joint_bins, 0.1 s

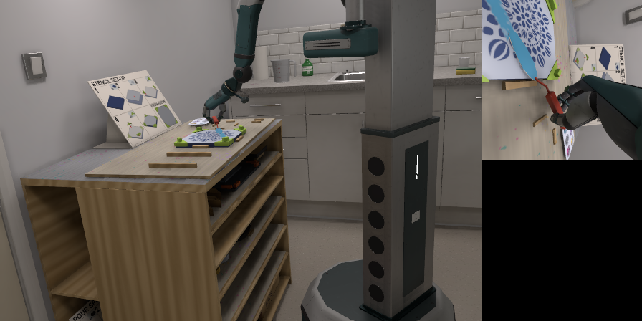R joints -28 66 102 -35 -47, 582 264 908, 49 -24 -84, 43 90 -1, 13, tips 15 33 124, 24 61 125, 7 60 125. Torso joints 842. Base. Camera -869 1216 1227, 77 -57 -28, -61 -79 -9

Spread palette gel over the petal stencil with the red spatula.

123 127 131 125 128 0 128 128 128 128 128 128 128 128 128 128 128 128 128
